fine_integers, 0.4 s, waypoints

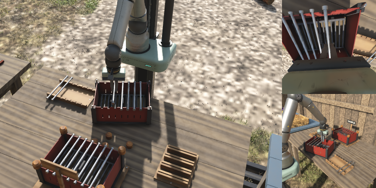R 492 61 158, 0 0 -100, 38 -93 0, 8. Base. Camera 1508 587 1189, -69 -26 -68, -38 93 3
49161,6133,15794,30824,6012,-34,821,0,0,0

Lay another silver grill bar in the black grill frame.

49250,7023,14259,30868,6078,-18,24,-3,-28,1
